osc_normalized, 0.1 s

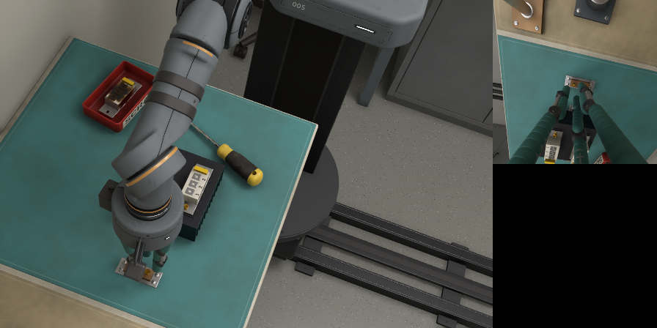R 680 -98 901, -1 0 -100, 82 -57 -1, 21. Base. Camera 1113 77 1915, -55 -7 -83, -33 93 14

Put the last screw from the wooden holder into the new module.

[0.005, -0.002, -0.005, 0.000, 0.000, 0.000, 0.66, 0.000, 0.000, 0.000]
